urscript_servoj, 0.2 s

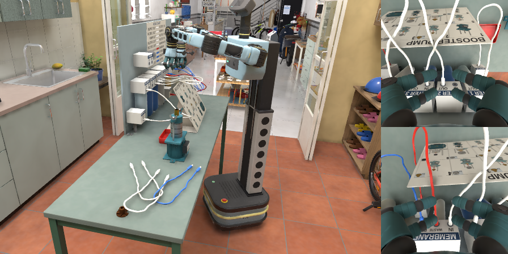R joints 115 60 -104 122 104 -90 -1, 396 -210 306, 0 0 -100, 47 88 0, 23, tips 19 -19 109, 19 19 109, -19 20 109, -19 -20 109. L joints 104 7 -90 72 101 -93 -52, 502 -29 342, 5 -3 -100, 47 88 0, 22, tips 19 19 109, 19 -19 109, -19 -19 109, -19 19 109. Torso joints 790. Base. Camera 827 1677 722, -24 -89 -40, -97 25 3
servoj([2.0004, 1.0487, -1.8087, 2.1313, 1.8161, -1.5734, -0.0248]) # right
rq_move(203) # right
set_thumb([0.019, -0.019, 0.109]) # right
set_index([0.019, 0.019, 0.109]) # right
set_middle([-0.019, 0.020, 0.109]) # right
set_ring([-0.019, -0.020, 0.109]) # right
servoj([1.8217, 0.1223, -1.5746, 1.2581, 1.7587, -1.6241, -0.9129]) # left
rq_move(205) # left
set_thumb([0.019, 0.019, 0.109]) # left
set_index([0.019, -0.019, 0.109]) # left
set_middle([-0.019, -0.019, 0.109]) # left
set_ring([-0.019, 0.019, 0.109]) # left
set_torso([0.790])
set_base([0.000, 0.000, 0.0000])

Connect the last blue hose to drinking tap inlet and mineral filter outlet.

servoj([2.0019, 1.0477, -1.8077, 2.1285, 1.8177, -1.5759, -0.0262]) # right
rq_move(204) # right
set_thumb([0.019, -0.020, 0.109]) # right
set_index([0.019, 0.020, 0.109]) # right
set_middle([-0.019, 0.019, 0.109]) # right
set_ring([-0.019, -0.020, 0.110]) # right
servoj([1.9051, 0.1700, -1.5282, 1.3093, 1.8336, -1.7057, -0.8879]) # left
rq_move(206) # left
set_middle([-0.019, -0.020, 0.109]) # left
set_ring([-0.019, 0.020, 0.109]) # left
set_torso([0.789])
